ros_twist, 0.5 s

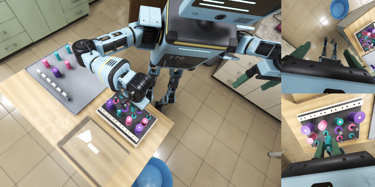R 431 -294 1045, 0 0 -100, -61 -79 0, 23. L 413 129 1285, 0 0 -100, 0 -100 0, 110. Base. Camera 695 -343 1692, -46 11 -88, -1 99 13

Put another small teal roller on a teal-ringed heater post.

right_twist: {linear: {x: 0.011, y: 0.021, z: -0.024}, angular: {x: 0.00, y: 0.00, z: 0.00}}
right_gripper: {position: 0.012}
left_twist: {linear: {x: 0.000, y: 0.000, z: 0.000}, angular: {x: 0.00, y: 0.00, z: 0.00}}
left_gripper: {position: 0.110}
cmd_vel: {linear: {x: 0.000, y: 0.000}, angular: {z: 0.000}}
